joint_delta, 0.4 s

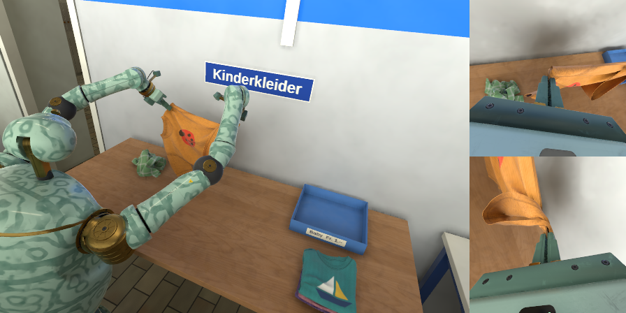R joints 121 28 -63 43 113 -103 -48, 733 -282 1213, 60 27 -76, 78 0 62, 2. L joints 135 9 -103 47 129 -77 40, 729 59 1211, 62 -27 -73, -36 -93 4, 3. Torso joints 232. Base. Camera -220 -704 1665, 79 34 -51, 43 -90 6

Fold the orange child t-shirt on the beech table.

R497507503500500499493498 L500500500500500500501497 B500500500
